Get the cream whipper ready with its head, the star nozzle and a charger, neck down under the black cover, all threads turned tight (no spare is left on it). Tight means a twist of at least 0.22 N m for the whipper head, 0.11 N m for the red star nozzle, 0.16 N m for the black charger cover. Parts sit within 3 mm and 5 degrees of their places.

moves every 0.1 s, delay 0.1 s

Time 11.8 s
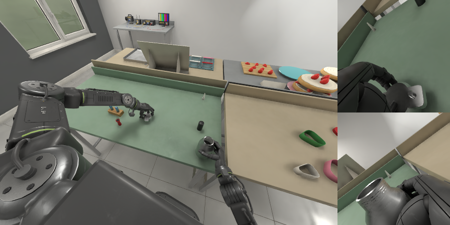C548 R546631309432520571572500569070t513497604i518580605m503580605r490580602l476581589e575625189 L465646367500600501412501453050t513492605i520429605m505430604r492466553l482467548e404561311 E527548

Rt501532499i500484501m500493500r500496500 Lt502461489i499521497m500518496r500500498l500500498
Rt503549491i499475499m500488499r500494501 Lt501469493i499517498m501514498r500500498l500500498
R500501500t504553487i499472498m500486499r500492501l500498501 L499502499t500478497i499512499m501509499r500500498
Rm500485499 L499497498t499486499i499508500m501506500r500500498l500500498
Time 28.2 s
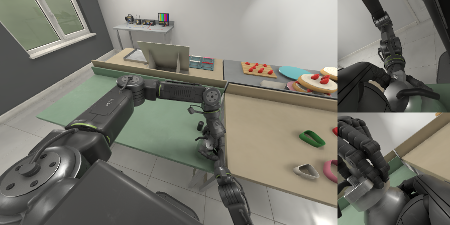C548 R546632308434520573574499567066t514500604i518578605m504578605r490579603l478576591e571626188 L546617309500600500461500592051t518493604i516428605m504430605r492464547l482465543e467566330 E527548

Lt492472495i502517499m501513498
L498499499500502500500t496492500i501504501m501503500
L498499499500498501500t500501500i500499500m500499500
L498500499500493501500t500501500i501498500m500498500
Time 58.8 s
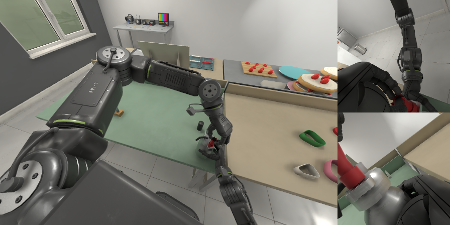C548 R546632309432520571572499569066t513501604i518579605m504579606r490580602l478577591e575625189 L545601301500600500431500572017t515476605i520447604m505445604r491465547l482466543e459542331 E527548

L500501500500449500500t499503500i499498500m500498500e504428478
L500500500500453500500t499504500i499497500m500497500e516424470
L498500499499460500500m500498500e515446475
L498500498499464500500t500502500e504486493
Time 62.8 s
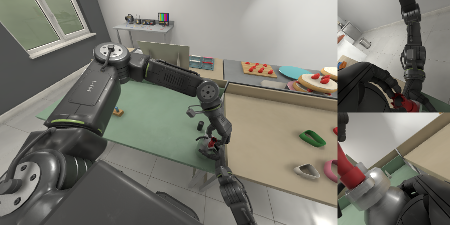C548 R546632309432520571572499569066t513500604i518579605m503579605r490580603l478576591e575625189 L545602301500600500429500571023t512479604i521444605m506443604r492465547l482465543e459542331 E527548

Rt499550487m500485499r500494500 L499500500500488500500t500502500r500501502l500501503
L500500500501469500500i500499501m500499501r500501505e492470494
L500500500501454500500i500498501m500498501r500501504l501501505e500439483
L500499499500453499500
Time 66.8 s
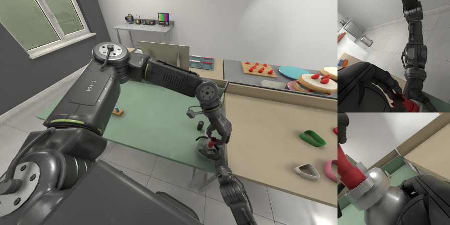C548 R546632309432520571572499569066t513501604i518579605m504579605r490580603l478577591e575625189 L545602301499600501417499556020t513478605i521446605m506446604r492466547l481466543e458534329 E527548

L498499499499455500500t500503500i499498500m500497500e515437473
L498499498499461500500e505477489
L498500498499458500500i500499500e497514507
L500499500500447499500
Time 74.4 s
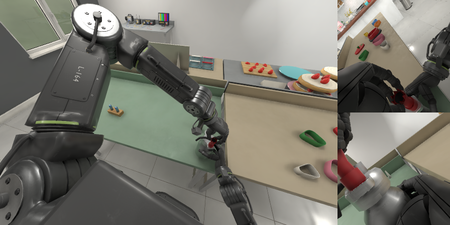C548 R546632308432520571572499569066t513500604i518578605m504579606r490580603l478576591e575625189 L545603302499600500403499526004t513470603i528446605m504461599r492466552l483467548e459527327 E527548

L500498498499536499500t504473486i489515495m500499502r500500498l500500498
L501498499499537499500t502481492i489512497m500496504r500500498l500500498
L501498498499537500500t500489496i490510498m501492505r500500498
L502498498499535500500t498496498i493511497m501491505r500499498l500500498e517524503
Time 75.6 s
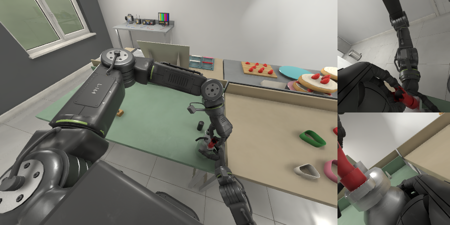C548 R545632309432520571572498569066t513500604i519578605m505579606r491580602l479576591e574625188 L545603302500600500443500582006t513470603i522440607m504462599r492465549l482466544e462546331 E527548

L498497497500491500500t500501500i500499500m500499500
L498497497500480500500t500501500i500498500m500498501
L499497497500469500500t500502500i500497500m500497501
L499498498500459500500t500502500i500496500m500496501l500500501e487463493
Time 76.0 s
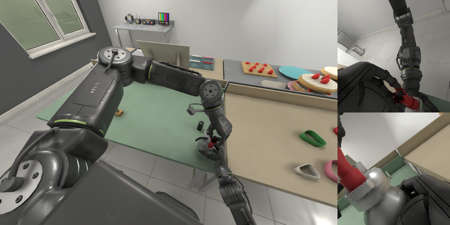C548 R545632308432520571572498569066t513500604i519578605m505579606r491580602l479576591e574625188 L545602302500600500431499573009t512472603i522439606m504462599r492465548l481466543e459542330 E527548

L499498498499455499500t501503501i498508499m501488506r500502508l501501507
L499498498499456499500i498510499
L499498497499462499500i499510499e508455483
L499499497499474500500t501495499i499505499m501496503
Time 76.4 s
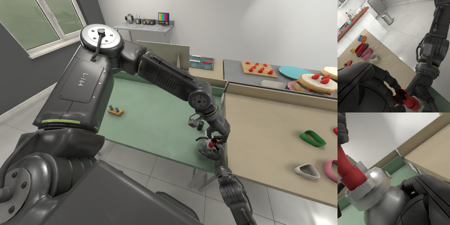C548 R546632309432520571572499569066t513500604i519578605m504579606r491580602l479576591e575625189 L545602302500600500404500529013t512475604i520443606m505456602r492467554l482467549e459525325 E527548

Lt502481494i498510497m500503500r500499499l500500499
Rt501550487i498470497l500497501 L499501499500497500500t504470487i497516494m499510496r500500497l500500498
L499501499500502500500t505470486i498517494m499512494
L499501499500512500500t505473487r500500498l501500498
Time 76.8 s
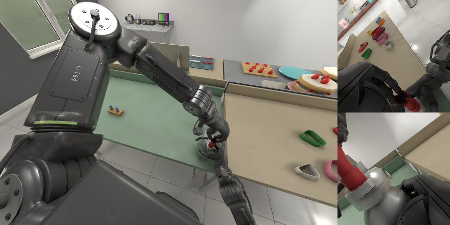C548 R546632309432520571572499569066t514500604i519579605m504579606r491580602l479576591e575625189 L545602302500600500401500514007t511470603i520444606m504458602r492466553l482467549e459522324 E527548

L500501498500522501500t505479491i498517495m500503499r500500498l501500498
L500501498500530501500t503484494i497514496m500499501r500500498
L500501499500534500500t501489497i497512497m500496503r500500498l500500498
L500501499499535500500t500493498i498510498m501493504r500500498l500500498
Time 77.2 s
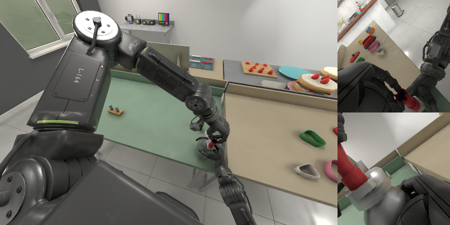C548 R546632309432520571572499569066t514500604i519578605m504579606r491580602l479576591e574625189 L545601302500600501407499537005t514470603i520442606m505462601r492467551l483467546e458531328 E527548

L500501499499536500500t498496499i500509498m500492504r500500498
L500502498499536500500t496497499i500507498r500499498l500499498e512532506
L500502497499534500500t497499500i501506499m500497501l500499499
L499501497499525500500i501504499r499498500l500499500
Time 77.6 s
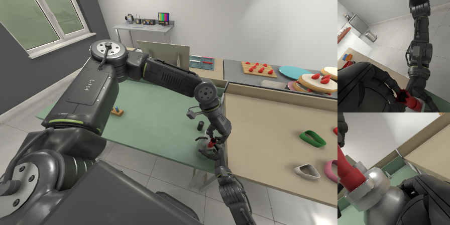C548 R545632309433520571572498569066t514500604i519578605m505579606r491580602l479576591e574625188 L546601302500600500430500571010t512471604i519444605m505454605r492466549l482466544e460543330 E527548

Lt501497499i500505499r499499501l500500501
L498501498t501497499
L498501498500502500500i500504499m500498501r500500501l500500501
Lt500495498i500506498m500499500r500500501
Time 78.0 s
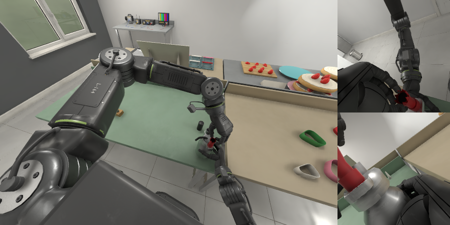C548 R546632309433520571572498569066t513500604i519578605m505579606r491580602l479577591e574625189 L546601302500600500442500582011t512473604i520444606m505455604r491465549l482466545e462545331 E527548

Lt500494498i500506499m501500500
L498503498500497501500t500498500i500502500m501500500
L497504498500491501500t500501500i500499500m500499500r500500499
L497504498500480501500t500502500i500498500m500498500
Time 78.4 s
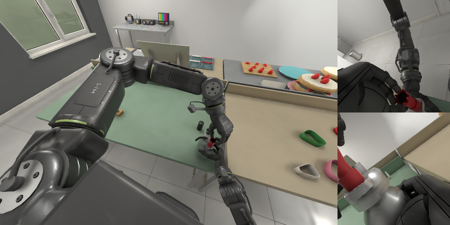C548 R546632309433520571572498569066t513500604i519578605m505579606r491580602l479577591e574625189 L546601302500600500441500581011t512473604i520444606m505455603r491465550l482466545e462544331 E527548

L497504499500469500500t500502500i500497500m500497501e486478497
L497503499500459500500t501502500i500497500m500496501e487463493
L497502499499455500500t502500501i500504500m500495503r500501506l501501505
Rt502550487i497469497l499497501 L498500498499456500500t502499500i500506500
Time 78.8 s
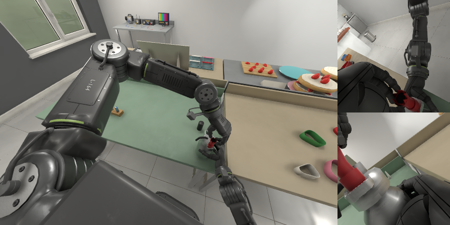C548 R546632309432520571572499569066t514500604i519579605m504579606r491580602l479577591e574625189 L545603302499600501415499553017t511476604i520441606m505451604r492465550l482466545e458534329 E527548

L498499497499462499500i500506500e511452481
L499498497499474499500t502493498i500503499m500503499
L499498498t503478493i499508497m500510495r500500499l500500498
L500499500500496500500t505467486i498514495m499516492r500500497
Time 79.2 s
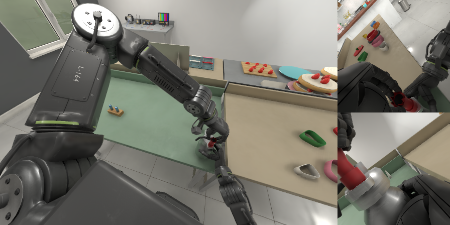C548 R546632309432520571572499569066t514500604i518578605m504579606r490580602l478576591e575625189 L545603302500600500401500515016t511476604i520445606m505449606r492466555l482467550e461522324 E527548

L499499500500502500500t506467485i498515495m499517491
L500499499500512500500t506471487m500515492r500500498l501500498
L500499499500522500500t505481493i497512496m502507496r500500498
L501499499500530500500t504485495i497511497m502504498r500500498l501500498
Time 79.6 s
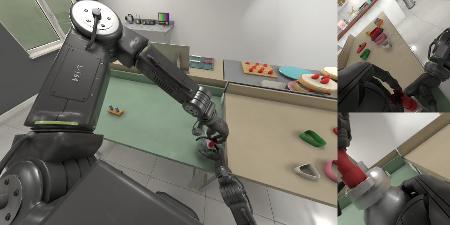C548 R546632309432520571572499569066t515500604i517578605m504579606r490579602l478575592e575625189 L545603302500600500402500520010t512471604i522444606m503453604r492466552l482467547e460524325 E527548

Rt499550487i499469497r500494500l500498501 L500499499500534500500t501488496i497510497m501503499r500500498l500500498
L500499499500535500500t499488496i498510497m501502499r500500498l500500498
L500499498499535500500t496489496m501500499r500500498l500500498
L500498497499535500500t496490497i499510498m501499500r500499498e510532506
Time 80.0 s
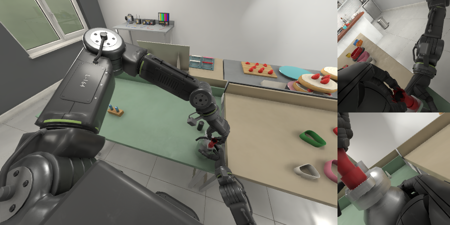C548 R546632308432520571572499569066t514500604i518578605m504579606r490579602l478576591e574625188 L545603302500600500417499556010t515472604i520442606m505455604r492466550l482467545e459539330 E527548

L500498497499534500500i499512497
L500498497500525499500t499488496i499514496l500499499
Lt501490497i500510497r500499499
L498499497500505500500t501492498i500509498m500498501
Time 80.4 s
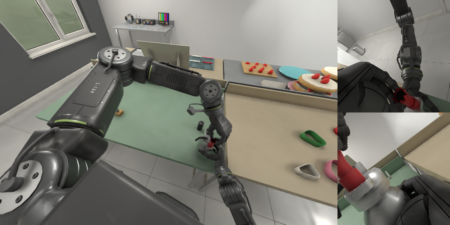C548 R545632308433520571572498569066t513500604i518578605m504579606r490580602l478576591e574625188 L546603302500600500441500581008t510470604i519444606m505455603r492466548l482466544e462546331 E527548

Lt502494498i500507498m500498501l500499499
Lt502495498i500506498m500498501r499499499
Lt502496499i500505499
L498498499500496500500t501498500i500502500m500499500r500499500
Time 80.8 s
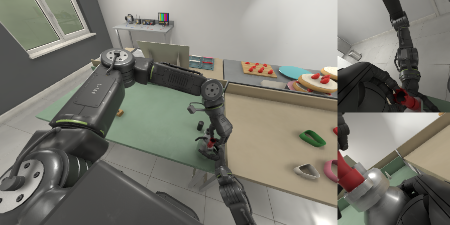C548 R546632308433520571572498569066t513500604i519578605m504579606r490580602l478577591e574625188 L545603302500600500443500582010t510471604i519444606m505453604r491464547l482465543e462546331 E527548

L498497498500491500500t500499500i500499500m500501499r501501501l500501501e496491499
L498497498500480500500t500501500i500499500m500500499
L498497498500469501500t501501500i500498500m500499500
L498498499500459500500t502502500i500498500m500498500e488461492
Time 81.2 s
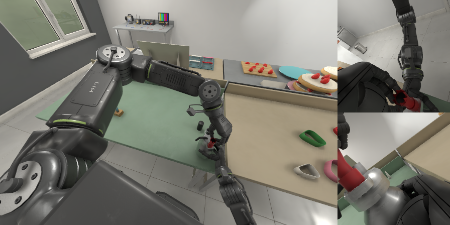C548 R546632308432520571572499569066t513500604i518578605m504579606r490580602l478577591e574625188 L545602302500600500428500569014t508473604i520443606m505452604r492465548l482466544e459541330 E527548

L498498499500454500500t503505500i500495500m500494500
L498498498500456499500t504511500i500492500m500487500r500500502l500500502
L498498497499461499500t505511500i500495500m500486500r499501505l500501503e511448479
L498498498499474499500t502506500i500499499m500490500
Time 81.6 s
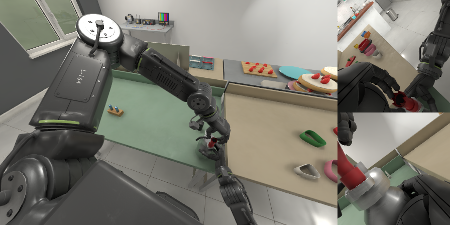C548 R546632309432520571572499569066t514500604i518579605m504579606r490580602l478576591e575625189 L545602302500600500403500524032t512482604i520436606m505440605r492466550l481466545e460522324 E527548

Lt501501500i500502499m500497500l501502503
Lm500501500r500500502
L500500500r500500502
Ll500500501
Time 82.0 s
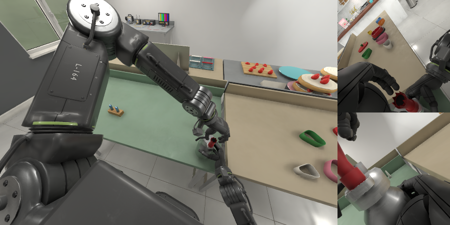C548 R546632309432520571572499569066t514500604i518578605m504579606r490580602l478576591e575625189 L545602302500600500401500513034t513484604i520437605m505437605r492466554l482468548e461520323 E527548

Lr500500502
hold
Ll500499501
hold
L501500499
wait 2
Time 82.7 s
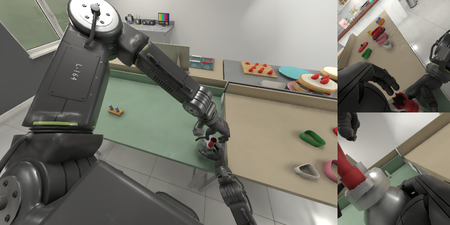C548 R546632309432520571572499569066t514500604i518578605m504579606r490580602l478576591e575625189 L546602301500600500401500513034t513484604i520437605m505437605r492466556l482467550e461520323 E527548

hold
L498499499t500498500i500501500m500501500
Rt499550487r500492500l501497501 L497499499t500493500i500507500m500507500
L497499499t500492500i500509500m500509500
L498500499t500489498i500505499m500505499r500500499
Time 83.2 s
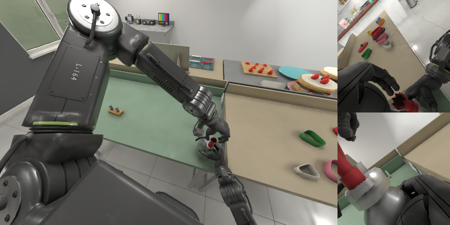C548 R546632309432520571572499569066t514500604i518578605m504579606r490579602l478576591e575625189 L545602301500600500401500513026t513480604i520441605m505441605r492466556l482467550e461520323 E527548

L499500499500501500500t499500500i501500500m500501500
L499500500500504500500t500502500i500499500m500504500
L500500500500513501500t502485495i499509498m500508497l501500499e495514507
L500500500501523501500t504469486i498517495m499515493r500500498l501500498
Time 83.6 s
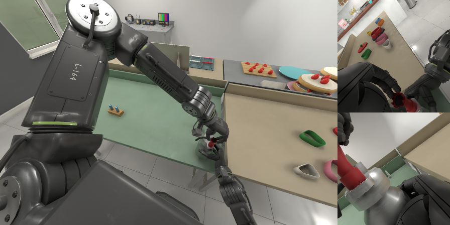C548 R546632309432520571572499569066t514500604i518578605m504579606r490579602l478576591e575625189 L545602301500600500401500516021t513477604i520443605m505445605r492466555l482467550e460521324 E527548

L499500500500530500500t505461478i497522492m499519490
L499500499500534500500t504467483i497519493m499515493r500500497l501500498
L499500499499535500500t504464479i497521491m500517491l500500498
L500500498500535500500t504464477i498523490r500500498
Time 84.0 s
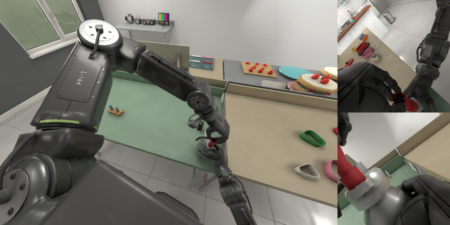C548 R546632309432520571572499569066t514500604i518578605m504579606r490579602l478576591e575625189 L545602301500600500412500548013t515472603i519445605m503449604r492467553l483467547e458535329 E527548

L500500498500535500500t502465478i498522490m502514492r500500498l500500498
L500500497500533500500t499467481i498522491m503509495r500500498e516523503
L499500497500524500500t496470483m504507496r500500498l500499498
Lt494472484i501524490r500499498
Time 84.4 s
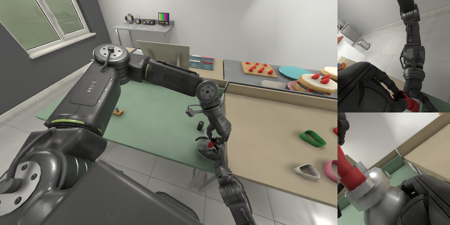C548 R545632308432520571572499569066t514500604i518578605m504579606r490579602l478576591e574625188 L545602301500600500438501578009t521469602i515442605m502454602r492467550l482467545e461545331 E527548

L499500498t491474486m502506497
Lt488475487i502523491m501504498l500499499
Lt487475487r500499499
Lt492480491i502518494m501502499
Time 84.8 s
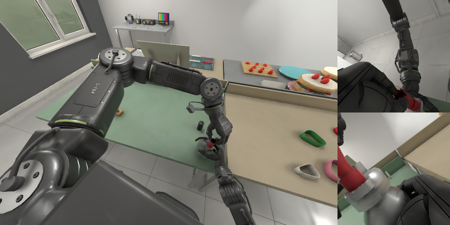C548 R545631308433520571572498569066t513500604i519578605m504579606r490580602l479576591e574625188 L545601301501600499443501582009t522470602i516443605m504454602r492466549l482466544e462545331 E527548

L498500498500499501500t496493498i499506499m500501500
L498501498500497501500t500500499i497500500m500499500r500501501l500501501
L498501498500493501500i498499500m500498500
L498500497501490501500t499501500i499498500m500497500
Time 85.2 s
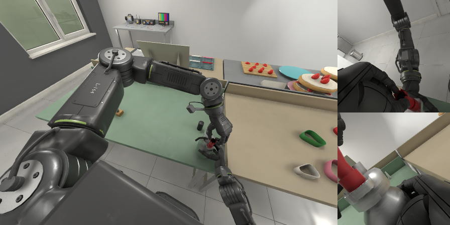C548 R546631309433520571573498569066t513500604i519578605m504579606r490580602l479576591e574625188 L545601301501600499441501580011t523472603i515442605m504454602r492466548l482466544e461545331 E527548

L498497498501487501500t499501500i499498500m500496501
L498493498501485500500t499502500i499497500m500495501
L493484501500484500500t495509501i500493500m500487502r500500502l500500501e484480497
L486475505500483500500t492511501i502495500m501486501l501501502e476475495
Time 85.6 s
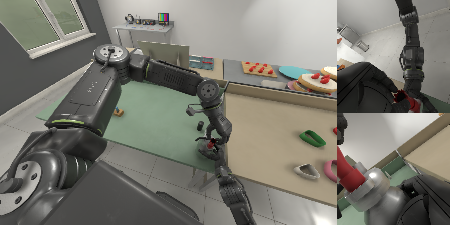C548 R546632309433520571572498569066t513500604i518578605m504579606r490580602l479576591e574625188 L545600301500600500429500570018t522474603i514438605m503449603r492466549l482466544e458541330 E527548

L470471515500482500500t492508502i504498500m501487501r500499504l501501504e458476493
L455472525500481500500i503501500m502495501r500500503e442484490
L443476533500481500500i503503500m501501501r500500503l500500503e429491485
L436479537500481501500t499500500i502504500
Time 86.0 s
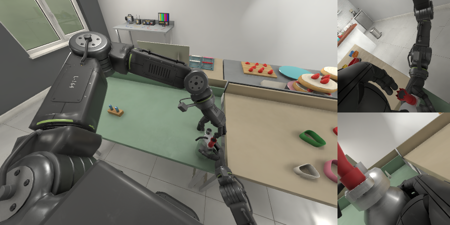C548 R546632309432520571572499569066t514500604i518578605m504579606r490579602l478576591e575625189 L534591307501600500415501553036t514483605i518435605m505435605r492466553l482467548e439534327 E527548

L434479538500481501500r500500502
L433480538500480501500t499500500l500500501
L433480538500480501500e434514465
L433480538500481501500e442515463
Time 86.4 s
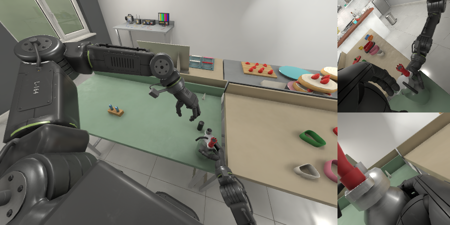C548 R546632309432520571572499570066t514500604i518578605m504579606r490579602l478576591e576625189 L512584320501600500405501532032t513483605i520439605m505438605r492466555l482467550e414538317 E527548

L435481537500481501500
L437482536500482501500
L438489536500482502500
L437498537500481502500
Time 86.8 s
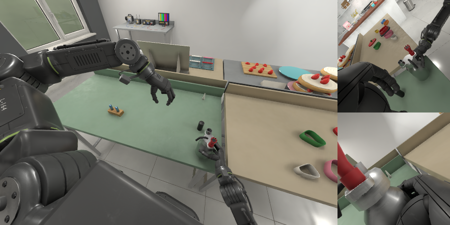C548 R546632309432520571572499570066t514500604i518578605m504579606r490579602l478576591e576625189 L489577333502600499401502511032t513483605i520439605m505438605r492466555l482467550e399545305 E527548

L438513536500481502500
L440527535500480501500
L441537534500481501500
L442542534501480501500
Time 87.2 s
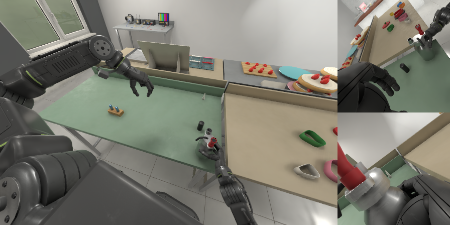C548 R546632309432520571572499570066t514500604i518578605m504579606r490579602l478576591e576625189 L468582345502600499401501488032t513483605i520439605m505438605r492466555l482467550e391554294 E527548

Rm500485498l499498501 L442543534501480502500
L442544534501480502500e492516481
L442544534500481502500
L442545534500481501500
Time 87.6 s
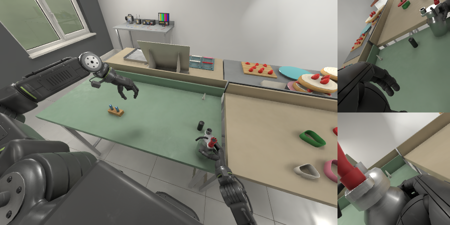C548 R546632309432520571572499569066t514500604i518578605m504579605r490579602l478576591e576625189 L448597356501600499406501465032t513483605i520439605m505438605r492466555l482467550e387559287 E527548

L442544533500481501500
L441544533501480502500
L442543533501480502500
L445541532501481502500
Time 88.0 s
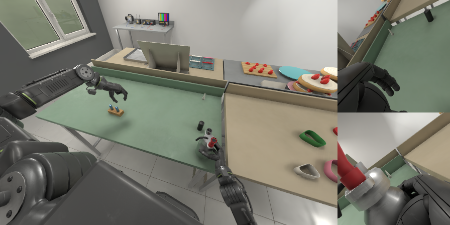C548 R546632309432520571572499569066t514500604i518578605m504579605r490579602l478576591e576625189 L428612368502600499417501445032t513483605i520439605m505438605r492466555l482467550e387560287 E527548

L456533526501485502500
L468524519501489502500
L482513510
hold
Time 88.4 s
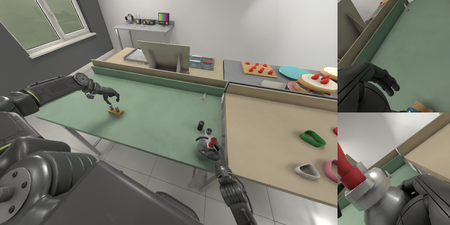C548 R546632309432520571572499569066t514500604i518578605m504579605r490579602l478576591e576625189 L413623376501600499427500432032t513483605i520439605m505438605r492466555l482467550e390558292 E527548

hold
Rt498550487r501492501l501497501
hold
hold
hold
